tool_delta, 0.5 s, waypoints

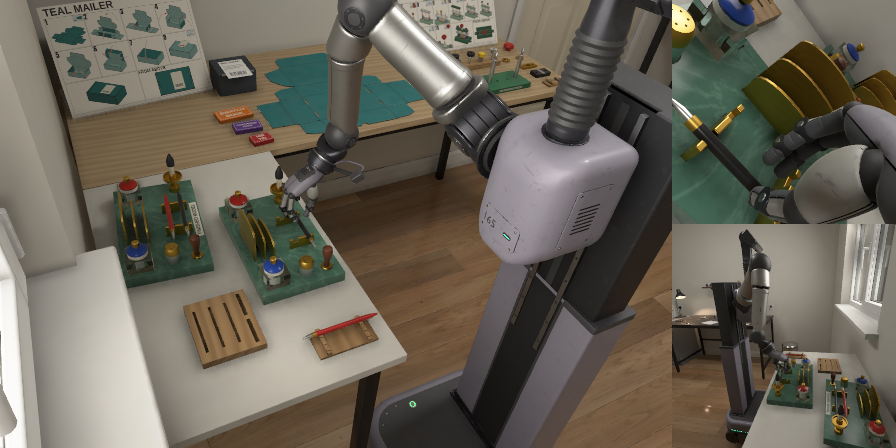R -34 785 938, 0 100 -1, -89 0 -45, 16, tips 13 25 104, 20 54 105, 6 54 105, -9 34 55. Base. Camera 854, 4 65 76, 100 -6 0

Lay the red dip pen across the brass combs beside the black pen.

R566510468501499457501t500500500i500500500m500500500r500500500 B500500500
